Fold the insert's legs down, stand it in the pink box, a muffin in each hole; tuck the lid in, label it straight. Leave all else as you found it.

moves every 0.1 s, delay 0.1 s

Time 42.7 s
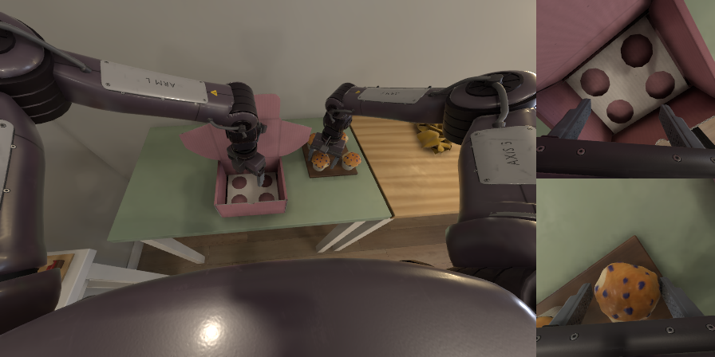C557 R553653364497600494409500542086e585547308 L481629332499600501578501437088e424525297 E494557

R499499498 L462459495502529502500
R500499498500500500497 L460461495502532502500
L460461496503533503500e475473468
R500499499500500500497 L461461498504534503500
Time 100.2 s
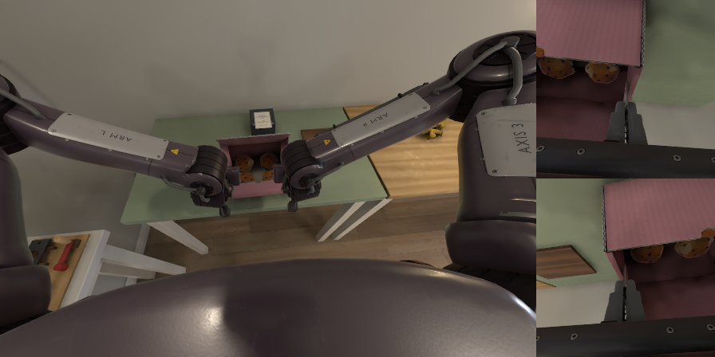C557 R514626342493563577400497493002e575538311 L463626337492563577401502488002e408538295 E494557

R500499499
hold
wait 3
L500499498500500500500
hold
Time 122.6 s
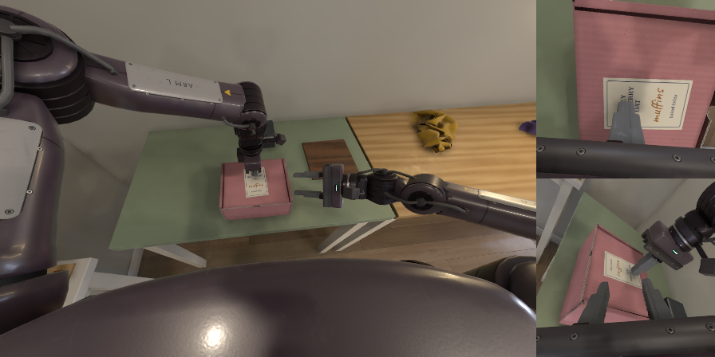C557 R523613316410536526493430571056e629553244 L487633335500600500510500400000e430528300 E494557

R532487497 L500509483
R521492499e499501482 L500511494
R510497501 L499507500
L499501499
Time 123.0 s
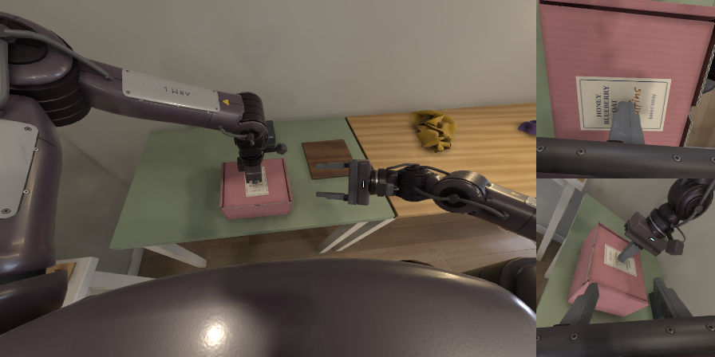C557 R533610317410536526493430571070e629552236 L487636331500600501510501400000e429529301 E494557

L500495495
L500491488
L501493477e496493497
L501501473e498497499
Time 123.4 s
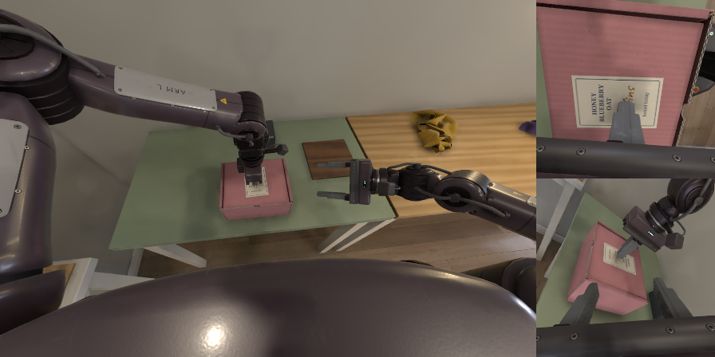C557 R533610316410536526493430571070e629552234 L487634327500600500510500400000e428528299 E494557

R499499498 L501508483
L500511494
hold
hold
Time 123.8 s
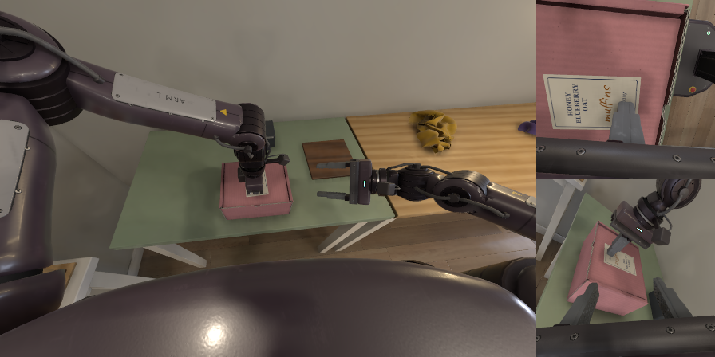C557 R533610317410536526493430571070e629552235 L488636322500600501510501400000e428529300 E494557

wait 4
R498499500
hold
R499499500
hold
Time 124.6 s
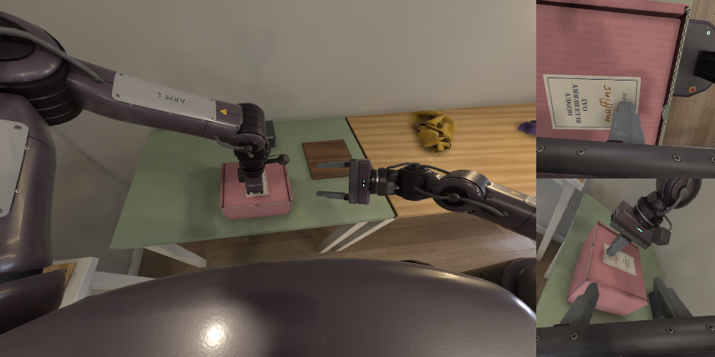C557 R533610317410536526493430571070e629552236 L488636322500600500510500400000e428528300 E494557

hold
L499493500
L498481499500500500540
L493467498500500500540
L485460496500500499540
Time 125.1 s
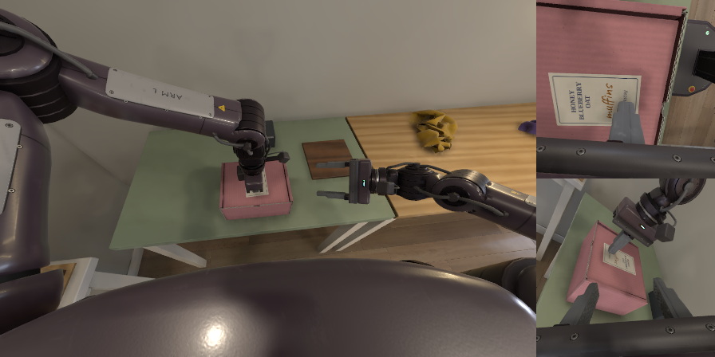C557 R533610317410536526493430571070e629552235 L488633321500600500510500400000e427526299 E494557

L471464493500500499540e472478481
L459471492500500500540
L455475492499500500537
L454476492
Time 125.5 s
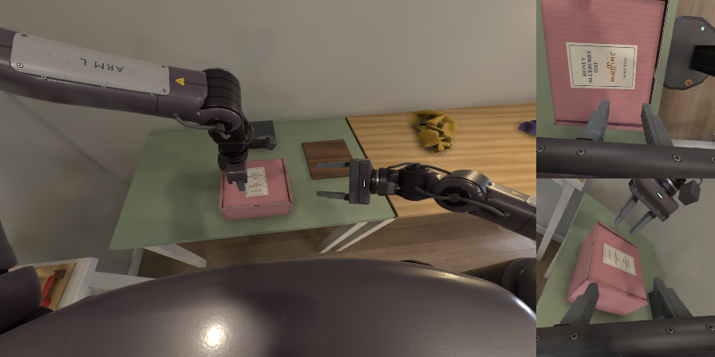C557 R533610317410536526493430571070e628552235 L476617320500600501510501400048e414517291 E494557

L454476492e466489470
L455476491500500501500
L455476491
L458478492
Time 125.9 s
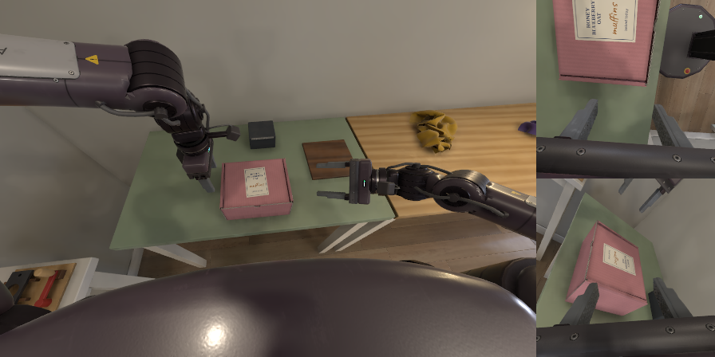C557 R533610317410536526493430571070e629552235 L457607316500600500510500400070e398513277 E494557

L466483494
L477488496
L488494497
hold
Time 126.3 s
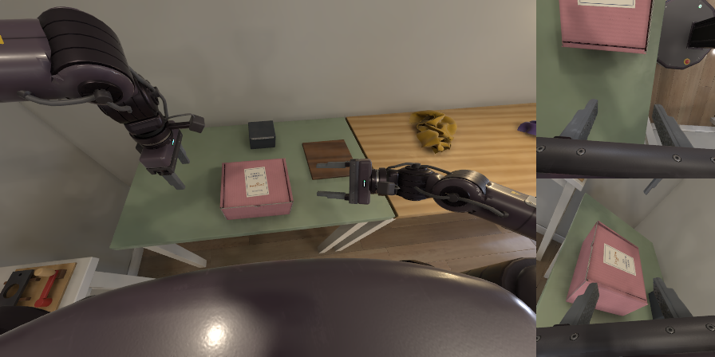C557 R534610317410536526493430571070e629552235 L442599314500600500510500400070e388513266 E494557

hold
hold
hold
hold
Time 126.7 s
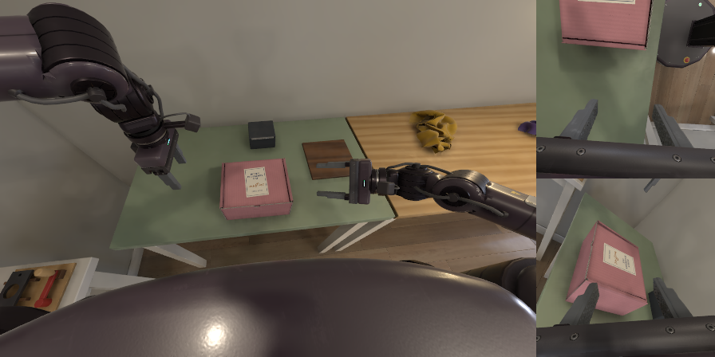C557 R533610317410536526493430571070e629552235 L441599314500600500510500400070e387513265 E494557

hold
hold
hold
hold
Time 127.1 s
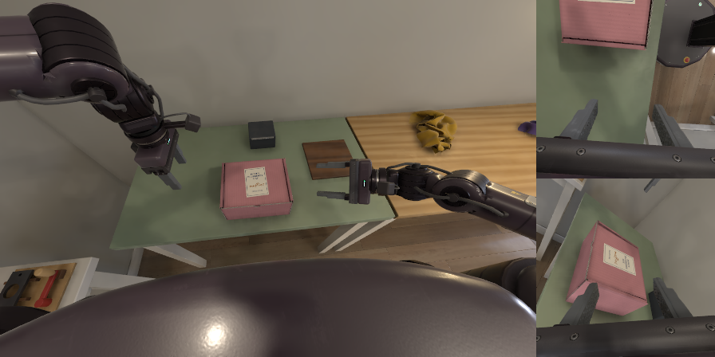C557 R533610317410536526493430571070e629552235 L441599314500600500510500400070e387513265 E494557

hold
hold
hold
hold
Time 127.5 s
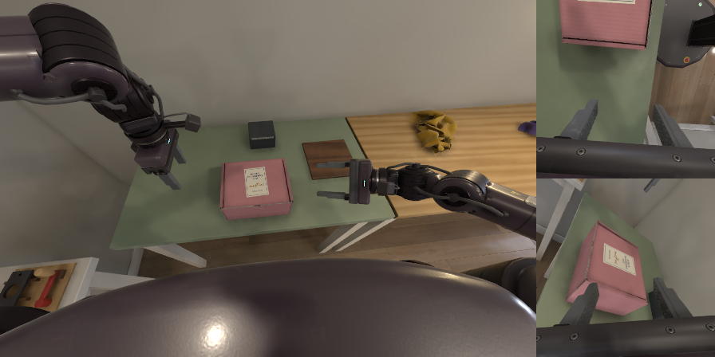C557 R533610317410536526493430571070e629552235 L441599314500600500510500400070e387513265 E494557

done
